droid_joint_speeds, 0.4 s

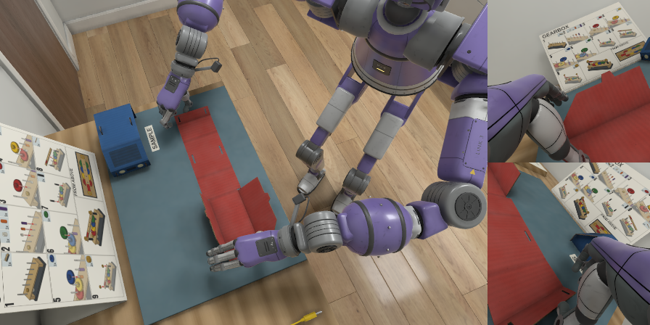R joints 87 95 -72 119 -124 35 -140, 468 -395 833, 11 0 -99, 99 5 11, 34, tips 16 13 110, 15 81 110, 6 43 74, -10 40 66. L joints 93 25 -65 78 60 -31 17, 674 -34 846, 22 -43 -87, -77 48 -43, 93, tips 16 2 124, 21 -106 124, 4 -106 125, -13 -107 122. Torso joints 332. Base. Camera 825 125 1671, -37 -30 -88, -60 80 -2

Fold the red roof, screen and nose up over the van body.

[0.00, 0.00, 0.00, 0.00, 0.00, 0.00, 0.00, 0.66, 0.002, 0.004, -0.002, 0.000, 0.000, 0.000, 0.000, 0.000, 0.000, 0.000, 0.000, 0.000, 0.00, 0.00, 0.00, 0.00, 0.00, 0.00, 0.00, 0.00, 0.000, 0.000, 0.000, 0.000, 0.000, 0.000, 0.000, 0.000, 0.000, 0.000, 0.000, 0.000, 0.000, 0.000, 0.000, 0.000]
